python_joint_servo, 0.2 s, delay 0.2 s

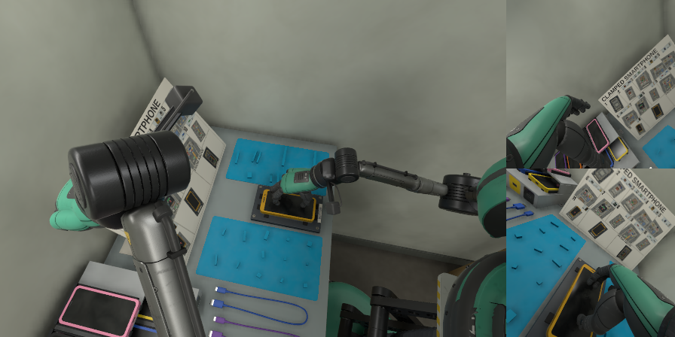R joints -8 30 0 127 26 -75 10, 409 -245 895, 0 1 -100, 99 15 1, 56, tips 15 11 124, 24 82 125, 6 82 125, -10 40 66, -22 39 60. L joints 90 9 -46 70 39 -103 39, 600 41 1254, 0 0 -100, -100 0 0, 96, tips 15 12 123, 21 -106 124, 4 -106 125, -13 -107 122, -28 -104 102. Torso joints 323. Base. Camera 377 127 1617, 20 -51 -84, -94 -35 -1
right.servo_j([-0.132, 0.520, -0.001, 2.221, 0.449, -1.309, 0.179])
right.gripper.move(0.056)
right.move_thumb(0.015, 0.011, 0.124)
right.move_index(0.024, 0.082, 0.125)
right.move_middle(0.006, 0.082, 0.125)
right.move_ring(-0.010, 0.040, 0.066)
right.move_little(-0.022, 0.039, 0.060)
left.servo_j([1.569, 0.151, -0.796, 1.221, 0.684, -1.795, 0.679])
left.gripper.move(0.096)
left.move_thumb(0.015, 0.012, 0.123)
left.move_index(0.021, -0.106, 0.124)
left.move_middle(0.004, -0.106, 0.125)
left.move_ring(-0.013, -0.107, 0.122)
left.move_little(-0.028, -0.104, 0.102)
torso.move(0.323)
base.move(0.000, 0.000, 0.000)

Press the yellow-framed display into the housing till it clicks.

right.servo_j([-0.136, 0.527, 0.013, 2.258, 0.457, -1.338, 0.189])
right.gripper.move(0.065)
right.move_thumb(0.016, 0.006, 0.126)
right.move_index(0.024, 0.089, 0.125)
right.move_middle(0.006, 0.089, 0.126)
right.move_little(-0.021, 0.039, 0.060)
left.servo_j([1.570, 0.153, -0.794, 1.227, 0.685, -1.800, 0.680])
